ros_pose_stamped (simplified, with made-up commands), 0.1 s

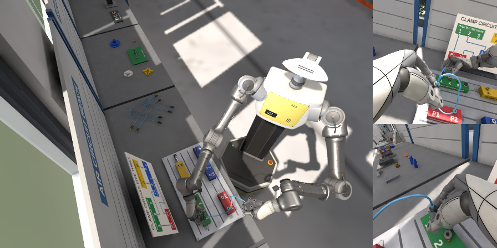R 799 -141 81, -12 72 -68, 99 14 -3, 1, tips 18 40 122, 19 65 123, 7 49 67, -11 46 60. L 662 14 232, -15 -69 -70, -98 19 3, 1, tips 18 -40 122, 18 -66 123, 7 -49 67, -11 -46 60. Base. Camera 1039 -129 1406, -48 -26 -84, -48 88 0
right_pose: {position: {x: 0.7990, y: -0.1409, z: 0.0808}, orientation: {x: -0.608, y: -0.688, z: -0.249, w: 0.309}}
right_gripper: {position: 0.0007}
right_thumb: {thumb_x: 0.0180, thumb_y: 0.0399, thumb_z: 0.1217}
right_index: {index_x: 0.0187, index_y: 0.0648, index_z: 0.1234}
right_middle: {middle_x: 0.0069, middle_y: 0.0489, middle_z: 0.0673}
right_ring: {ring_x: -0.0110, ring_y: 0.0465, ring_z: 0.0600}
left_pose: {position: {x: 0.6622, y: 0.0143, z: 0.2316}, orientation: {x: 0.592, y: -0.708, z: 0.234, w: 0.304}}
left_gripper: {position: 0.0006}
left_thumb: {thumb_x: 0.0180, thumb_y: -0.0405, thumb_z: 0.1221}
left_index: {index_x: 0.0184, index_y: -0.0655, index_z: 0.1233}
left_middle: {middle_x: 0.0069, middle_y: -0.0491, middle_z: 0.0673}
left_ring: {ring_x: -0.0111, ring_y: -0.0465, ring_z: 0.0598}
base: {forward: 0.0000, left: 0.0000, turn_left: 0.000}

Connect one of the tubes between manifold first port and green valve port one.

right_pose: {position: {x: 0.7984, y: -0.1401, z: 0.0775}, orientation: {x: -0.608, y: -0.687, z: -0.248, w: 0.310}}
right_gripper: {position: 0.0000}
right_thumb: {thumb_x: 0.0210, thumb_y: 0.0669, thumb_z: 0.1077}
right_index: {index_x: 0.0245, index_y: 0.0398, index_z: 0.1074}
right_middle: {middle_x: 0.0069, middle_y: 0.0489, middle_z: 0.0674}
right_ring: {ring_x: -0.0109, ring_y: 0.0471, ring_z: 0.0593}
left_pose: {position: {x: 0.6625, y: 0.0143, z: 0.2315}, orientation: {x: 0.592, y: -0.708, z: 0.234, w: 0.304}}
left_gripper: {position: 0.0000}
left_thumb: {thumb_x: 0.0215, thumb_y: -0.0527, thumb_z: 0.1170}
left_index: {index_x: 0.0202, index_y: -0.0546, index_z: 0.1184}
left_middle: {middle_x: 0.0069, middle_y: -0.0491, middle_z: 0.0674}
left_ring: {ring_x: -0.0111, ring_y: -0.0464, ring_z: 0.0598}
base: {forward: 0.0000, left: -0.0002, turn_left: 0.000}
